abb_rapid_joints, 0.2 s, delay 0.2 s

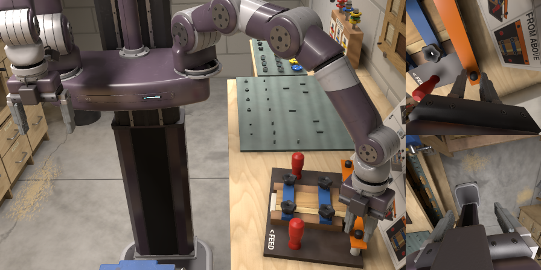R joints -11 -12 36 115 0 41 11, 321 -138 1162, 0 0 -100, 0 -100 0, 94. L joints 42 63 19 54 0 43 -83, 442 538 943, 0 0 -100, 65 76 0, 32. Torso joints 858. Base. Camera 1102 232 1630, -84 -3 -54, -1 100 -4
T_ROB_R: MoveAbsJ [-10.7,-12.5,36.3,115.3,0.0,40.9,10.8], vmax, fine, tool0;
T_ROB_R: g_MoveTo 94.0;
T_ROB_L: MoveAbsJ [42.4,63.0,19.3,54.3,0.1,43.1,-83.4], vmax, fine, tool0;
T_ROB_L: g_MoveTo 31.6;
Set_torso [858.1];
Set_base [0.0,0.0,0.0];

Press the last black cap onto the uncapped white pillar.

T_ROB_R: MoveAbsJ [-10.7,-12.6,36.4,115.4,0.0,40.8,10.7], vmax, fine, tool0;
T_ROB_L: MoveAbsJ [43.3,51.0,24.3,65.4,0.1,39.1,-84.3], vmax, fine, tool0;
T_ROB_L: g_MoveTo 93.4;
Set_base [0.2,0.0,0.0];
